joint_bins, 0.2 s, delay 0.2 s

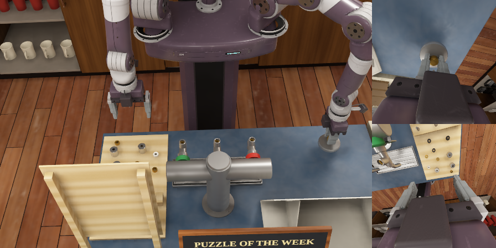R joints 14 14 28 124 0 15 -14, 322 -253 304, -1 0 -100, 0 -100 0, 94. L joints 48 60 32 93 2 -4 -138, 265 420 71, 0 0 -100, -100 -4 0, 23. Torso joints 836. Base. Camera 1235 -33 1326, -64 -4 -76, 0 100 -5

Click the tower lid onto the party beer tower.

128 127 131 127 128 128 128 255 107 104 129 148 119 131 183 36 129 128 128 128
